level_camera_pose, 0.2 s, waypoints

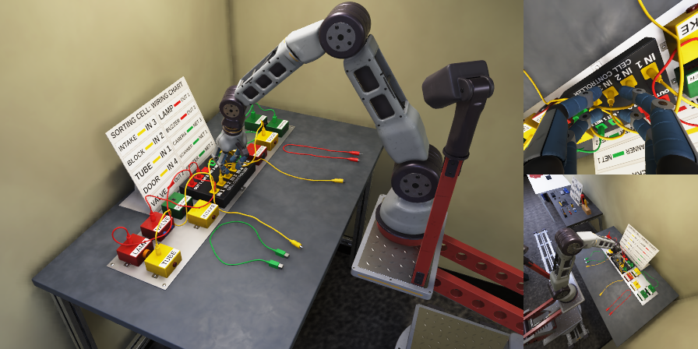R -121 827 1167, -13 98 17, -84 -2 -54, 23, tips 18 -20 147, 18 19 147, -18 19 147, -18 -20 146. Base. Camera 930, -1 60 80, 100 2 0
R470707542487598517416498446023t500500500i500500500m500500500r500500500 B500500500

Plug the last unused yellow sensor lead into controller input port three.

R472699538493599512417501444023t500501500i500499500
